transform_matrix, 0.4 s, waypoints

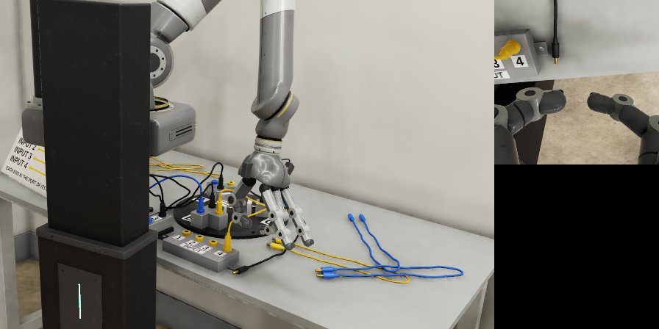R 71 -287 122, -18 3 -98, -33 -94 3, 23, tips 0 -24 158, 30 125 157, 0 22 160, -30 122 159. Base. Camera -1023 -729 636, 88 38 -30, 41 -91 6
matrix: 0.925 -0.335 -0.177 0.071 -0.334 -0.942 0.035 -0.287 -0.178 0.027 -0.984 0.122; gripper: 0.023; thumb: 0.000 -0.024 0.158; index: 0.030 0.125 0.157; middle: 0.000 0.022 0.160; ring: -0.030 0.122 0.159
base: 0.000 0.000 0.000

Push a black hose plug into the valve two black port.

matrix: 0.887 -0.354 -0.296 0.141 -0.345 -0.935 0.083 -0.283 -0.306 0.028 -0.952 0.087; gripper: 0.024; thumb: 0.000 -0.025 0.158; index: 0.030 0.124 0.157; middle: 0.000 0.022 0.161; ring: -0.030 0.126 0.156
